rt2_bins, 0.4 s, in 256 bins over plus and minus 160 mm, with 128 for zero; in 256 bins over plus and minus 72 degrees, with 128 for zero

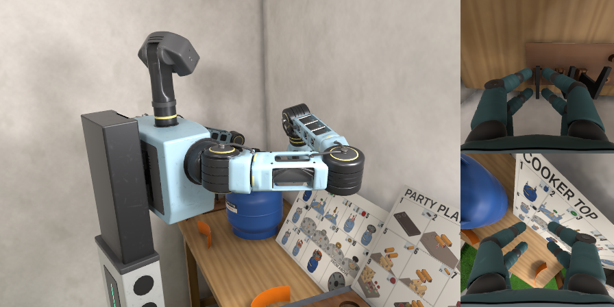R 461 -117 992, 25 11 -96, 42 -91 0, 32, tips 19 -24 131, 19 24 131, -19 24 131, -19 -24 131. L 557 394 774, 0 0 -100, -98 21 0, 13, tips 19 14 131, 19 -15 131, -19 -15 131, -19 15 131. Base. Camera -391 -957 1466, 53 79 -31, 82 -57 -5

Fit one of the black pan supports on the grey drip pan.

0 128 128 128 128 128 128 184 128 128 128 128 128 128 128 128 128 128 128 128 128 128 128 128 128 128 255 128 122 128 128 133 128 128 132 128 128 124 128 128 128 128
